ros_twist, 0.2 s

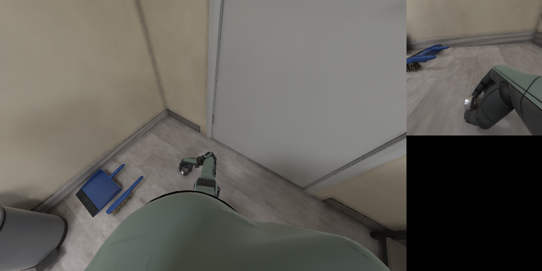R 547 -25 28, -27 59 -76, 91 41 -1, 19, tips 20 29 148, 20 81 150, 8 53 76, -13 51 67. Base. Head -20 52. Camera 101 -26 1009, 58 -21 -79, -34 -94 0

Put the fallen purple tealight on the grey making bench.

twist: {linear: {x: 0.001, y: 0.000, z: 0.052}, angular: {x: 0.00, y: 0.00, z: 0.00}}
gripper: {position: 0.004}
thumb: {thumb_x: 0.000, thumb_y: 0.000, thumb_z: 0.000}
index: {index_x: 0.000, index_y: 0.000, index_z: 0.000}
middle: {middle_x: 0.000, middle_y: 0.000, middle_z: 0.000}
ring: {ring_x: 0.000, ring_y: 0.000, ring_z: 0.000}
cmd_vel: {linear: {x: 0.000, y: 0.000}, angular: {z: 0.00}}
head: {pan: 0.00, tilt: 0.00}
